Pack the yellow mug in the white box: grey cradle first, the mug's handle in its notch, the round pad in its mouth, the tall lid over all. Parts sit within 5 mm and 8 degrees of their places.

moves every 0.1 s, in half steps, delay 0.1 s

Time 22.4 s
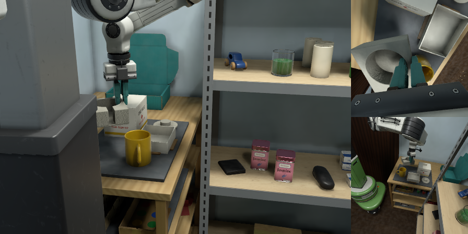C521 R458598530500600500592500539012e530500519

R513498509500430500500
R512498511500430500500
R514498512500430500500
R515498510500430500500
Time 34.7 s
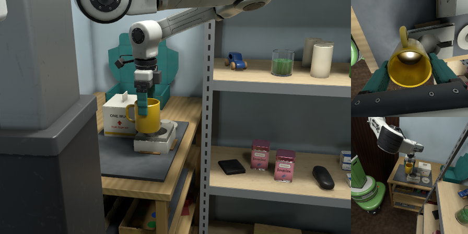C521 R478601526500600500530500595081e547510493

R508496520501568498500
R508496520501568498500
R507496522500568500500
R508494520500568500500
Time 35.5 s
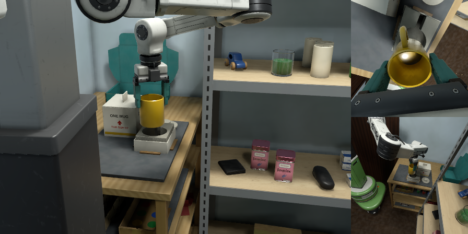C521 R481600535500600500595500530081e548518491

R505506518500562500500
R504516515500552500500
R503528509500534500500e497534498
R501530506500518500500
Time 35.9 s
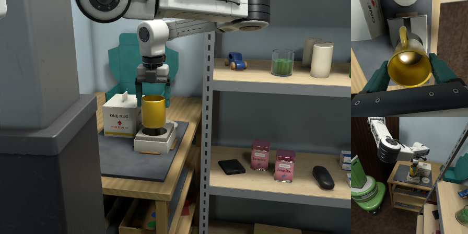C521 R482603538500600500599500488081e547522491

R501516503500508500500
hold
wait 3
R500498500
R501504503503500499500
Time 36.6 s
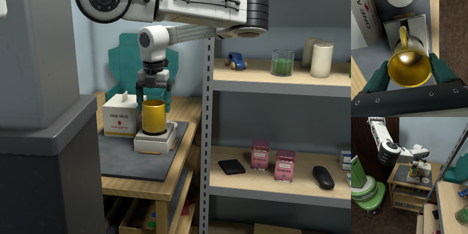C521 R482606539500600500598500482081e547526491

R501508503
R499508502
R500508500
R500510500
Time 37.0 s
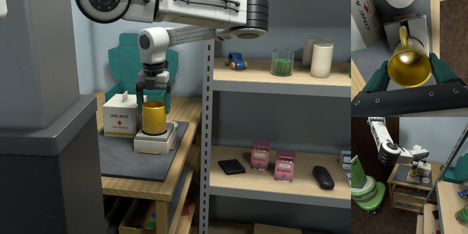C521 R482608539500600501598500482081e546527491

R500510500
R500508500
R501508498
R501508498
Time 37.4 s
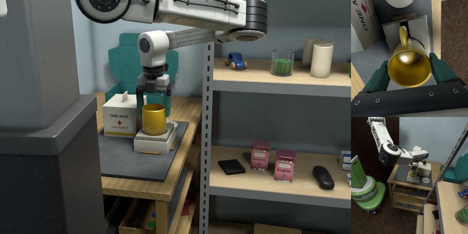C521 R483611539500600501598500482081e546529491

R500510500
R498510499
R498508499
R500508500
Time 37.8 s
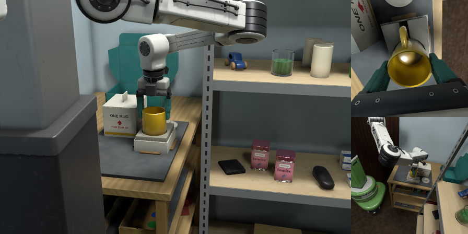C521 R482613539500600501598500482081e546531491

R500508500
R500510500
R500508500
R500508500
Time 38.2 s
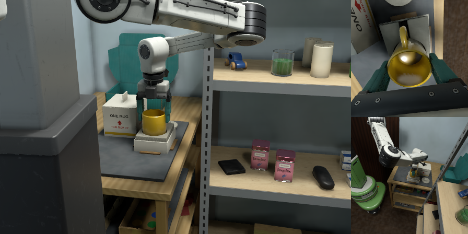C521 R483616539500600501598500482081e545532491

R500508500
R500510500
R498510499
R498508499
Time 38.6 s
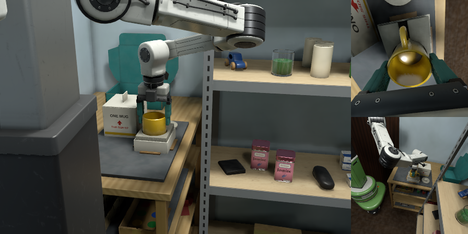C521 R483618539500600502598500482081e545533491

R500504500
hold
hold
R501498498502500501513
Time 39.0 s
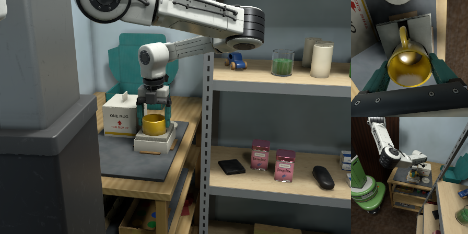C521 R482620539500600501598500482081e545534491

hold
R500498500
hold
hold
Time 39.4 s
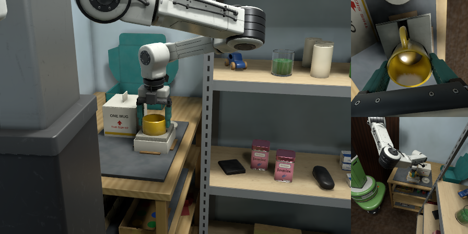C521 R482620539499600502598501482090e545534491

hold
R500498500
R500480500
R502458501500500500462
